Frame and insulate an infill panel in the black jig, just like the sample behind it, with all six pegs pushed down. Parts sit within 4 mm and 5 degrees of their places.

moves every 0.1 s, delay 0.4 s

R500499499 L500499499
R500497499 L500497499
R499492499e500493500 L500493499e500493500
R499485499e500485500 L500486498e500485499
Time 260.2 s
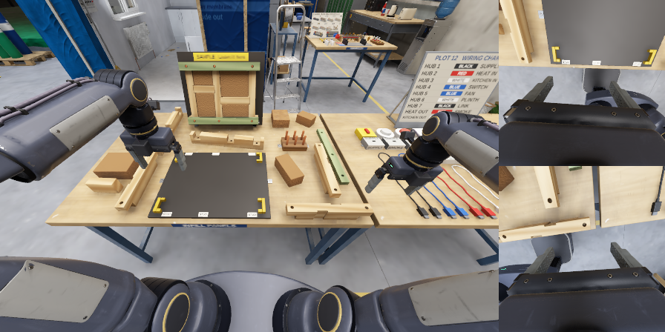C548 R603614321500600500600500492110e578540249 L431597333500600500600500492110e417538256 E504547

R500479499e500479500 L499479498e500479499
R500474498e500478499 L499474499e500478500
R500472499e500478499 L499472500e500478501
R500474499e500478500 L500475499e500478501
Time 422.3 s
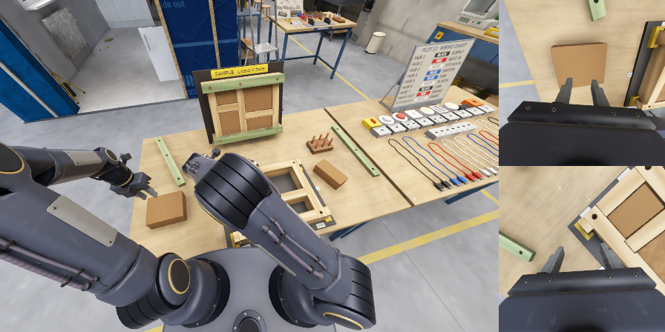C553 R451664346498595532595512472056e493558283 L392659324525597505595475517036e403547276 E500553

R464511479488478507500 L501508499
R480517487492487504500
R492518493496494502500
R498514497
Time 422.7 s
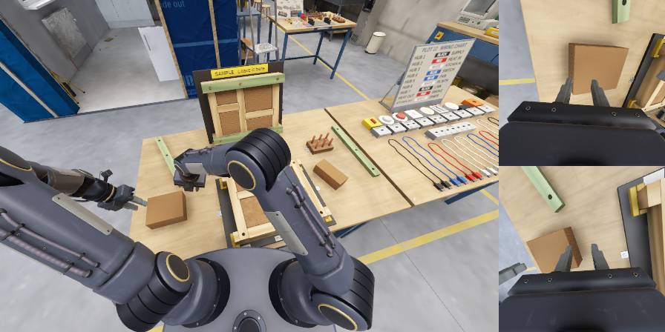C553 R427664335471596505595528511036e500565299 L383670321535593509590464524036e396554280 E500553

R501508499
hold
hold
hold
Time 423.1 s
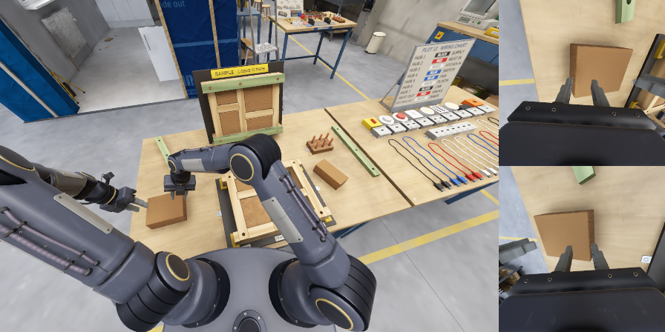C553 R419670331467594491591535524036e498574305 L383672321535593509590464524036e396554280 E500553

hold
hold
hold
L502499499
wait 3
R499506498 L503505500
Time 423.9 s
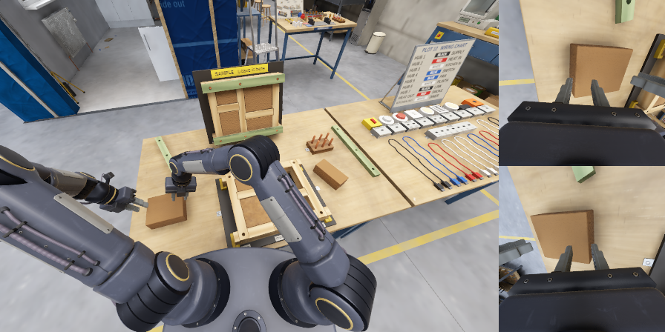C553 R419672331466594491591535524036e498574305 L384672321535593509590464524036e396554280 E500553

R498512497501500501500 L504511500500500501500
R498516497 L505516500
R498516498 L505516500
R498513498 L505513500
R498508498 L504508500
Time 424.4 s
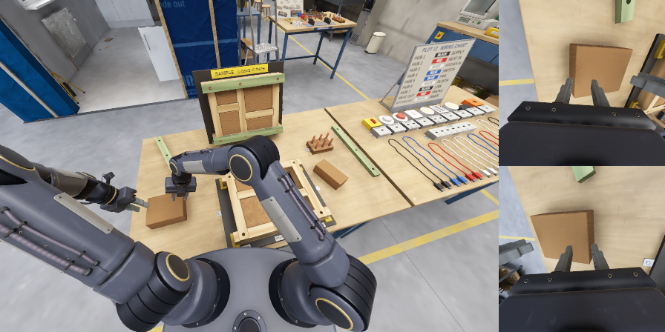C553 R419673330466594490591535524036e497576305 L384673321534593509590464524036e395555282 E500553

R496504497 L506504500
R494501497 L507501500
R493499497 L508499501
R493499497 L509498502
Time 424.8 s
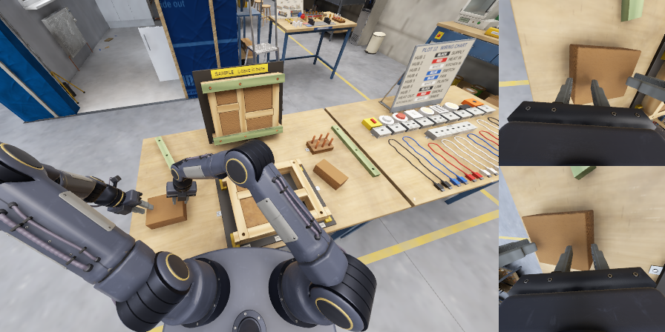C553 R418680330466594491590535525036e495580306 L386679321534594509590465524036e393558284 E500553

R493499497 L509499502
R493498497 L509498501
R494493496 L509494500
R495486496 L510487500
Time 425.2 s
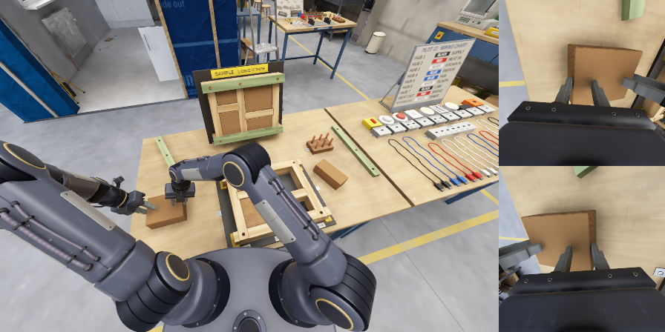C553 R416680329467594491591534525038e493581305 L387680322533594509591466525038e394558285 E500553

R497474497 L513476501
R503465498 L518467503
R516460501 L530462506
R529461504 L544464509
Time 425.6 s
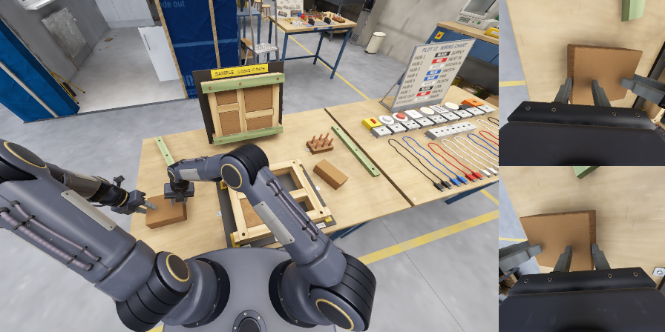C553 R416679329468594492591533525039e493580304 L387679322532594509591467525038e395556283 E500553

R540470507 L555472512
R545479509 L560481513
R549485510 L564487514
R549489509 L564491514
